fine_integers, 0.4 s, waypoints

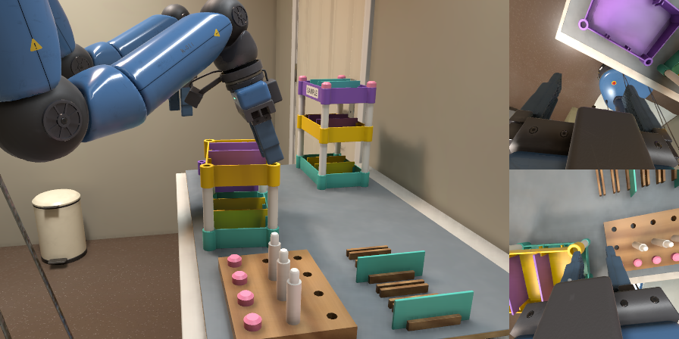R 489 -71 210, 33 -9 -94, -29 -96 -1, 36. L 488 412 217, 0 0 -100, 0 -100 0, 94. Base. Camera 138 -688 394, 44 85 -29, 89 -46 0
48903,-7148,20956,30225,-4437,5357,3569,48752,41226,21679,31407,1,-9,9400,0,0,0

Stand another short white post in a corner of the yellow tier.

44057,-17165,12512,29810,-4453,6495,3569,48740,41218,21685,31416,0,-3,9400,-1,-3,1
